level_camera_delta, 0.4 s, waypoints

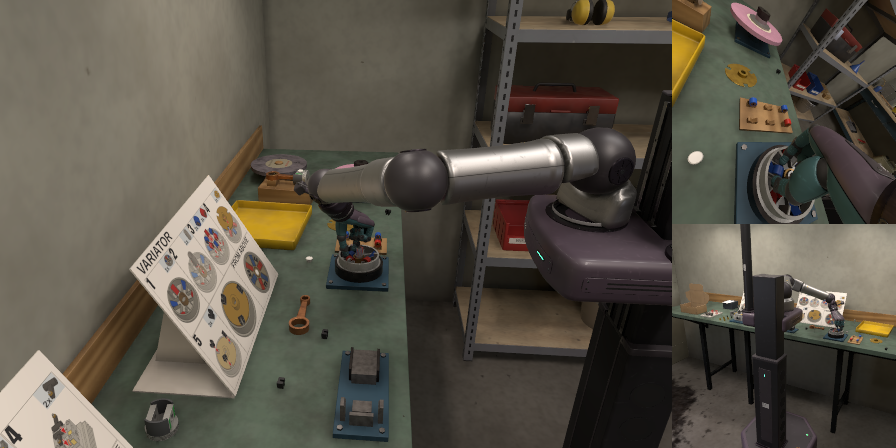R 36 646 1167, -1 100 -1, 64 2 76, 9, tips 15 30 125, 15 63 125, 7 45 63, -10 42 56, -22 41 51. Base. Camera 709, 0 44 90, 100 0 0

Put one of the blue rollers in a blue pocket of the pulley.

R500475506500497500501t500499500i499501500m500500500r500500500l501499501
